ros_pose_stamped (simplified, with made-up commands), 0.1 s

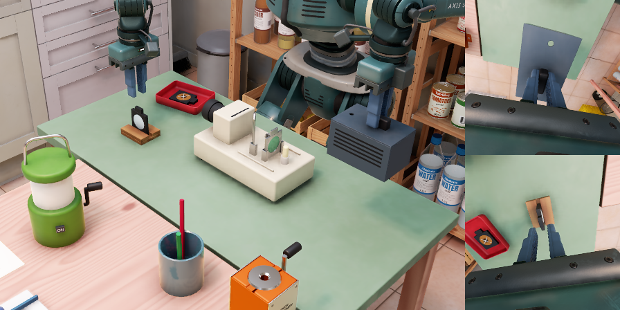R 509 -139 126, 1 1 -100, 100 2 1, 18. L 427 431 262, 1 0 -100, -100 2 -1, 14. Base. Camera 1338 913 854, -61 -55 -56, -68 73 3
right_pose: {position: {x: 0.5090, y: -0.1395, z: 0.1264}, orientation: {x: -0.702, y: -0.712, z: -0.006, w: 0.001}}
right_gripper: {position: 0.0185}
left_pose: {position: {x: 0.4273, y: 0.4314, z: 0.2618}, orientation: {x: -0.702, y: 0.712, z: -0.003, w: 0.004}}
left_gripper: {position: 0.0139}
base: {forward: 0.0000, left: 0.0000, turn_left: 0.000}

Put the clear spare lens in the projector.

right_pose: {position: {x: 0.5069, y: -0.1404, z: 0.1074}, orientation: {x: -0.701, y: -0.713, z: -0.005, w: 0.002}}
right_gripper: {position: 0.0163}
left_pose: {position: {x: 0.4274, y: 0.4312, z: 0.2626}, orientation: {x: -0.702, y: 0.712, z: -0.003, w: 0.004}}
left_gripper: {position: 0.0085}
